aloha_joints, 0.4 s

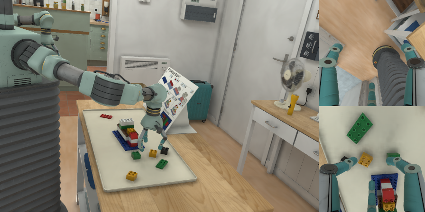R joints 47 85 -61 97 -122 91 42, 365 -554 55, 0 0 -100, -53 85 0, 78, tips 0 -47 147, 40 23 147, -41 24 147. L joints 105 72 -94 109 -124 122 -49, 417 407 230, 0 0 -100, 71 -71 0, 142, tips 0 82 147, 71 -41 147, -71 -41 147. Torso joints 362. Base. Camera -472 -1247 648, 73 58 -35, 65 -75 12
[1.834, 1.251, -1.632, 1.906, -2.161, 2.128, -0.858, 1.00, 0.000, 0.082, 0.147, 0.071, -0.041, 0.147, -0.071, -0.041, 0.147, 0.829, 1.490, -1.071, 1.695, -2.127, 1.589, 0.739, 0.55, 0.000, -0.047, 0.147, 0.040, 0.023, 0.147, -0.041, 0.024, 0.147, 0.362, 0.000, 0.000, 0.000]

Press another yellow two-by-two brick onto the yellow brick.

[1.834, 1.251, -1.632, 1.907, -2.161, 2.128, -0.858, 1.00, 0.000, 0.082, 0.147, 0.071, -0.041, 0.147, -0.071, -0.041, 0.147, 0.824, 1.483, -1.074, 1.690, -2.129, 1.583, 0.745, 0.55, 0.000, -0.047, 0.147, 0.041, 0.023, 0.146, -0.042, 0.024, 0.146, 0.362, 0.000, 0.000, 0.000]
